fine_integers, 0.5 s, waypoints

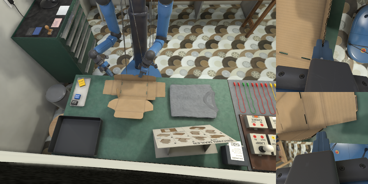R 410 -204 45, 38 57 -73, -2 -79 -62, 0. L 417 50 63, 21 -35 -92, -98 1 -22, 3. Base. Camera 1070 141 1088, -44 -9 -90, -8 100 -6
40984,-20427,4549,-24404,1857,-4762,0,41711,4966,6290,20642,-21602,6116,267,0,0,0

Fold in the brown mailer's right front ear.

41897,-16600,4087,-24347,1821,-4598,0,41719,4963,5764,20741,-21516,5927,5,-9,4,-1
